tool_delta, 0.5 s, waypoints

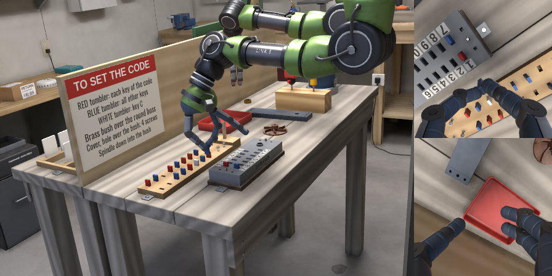R 66 340 1501, 0 100 0, 7 0 -100, 45, tips 0 -31 145, 12 30 146, -12 30 146. L -40 392 1029, 7 100 -5, -96 5 -26, 45, tips 0 7 145, 12 -103 128, -12 -7 144. Base. Camera 490, -3 34 94, 100 10 0

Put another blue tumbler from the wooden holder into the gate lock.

R499500500500500499501t500500500i500500500m500500500 L515450523501500500486t500495498i500500500m500507497 B500500500
